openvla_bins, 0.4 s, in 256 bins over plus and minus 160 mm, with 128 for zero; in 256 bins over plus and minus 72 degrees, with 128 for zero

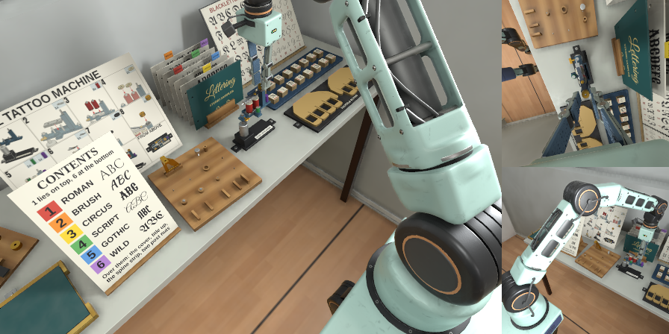R 28 -240 855, 6 64 77, -71 -51 48, 24. Base. Camera 682, -5 -65 -76

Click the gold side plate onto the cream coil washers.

127 127 127 123 74 64 44 128 128 128
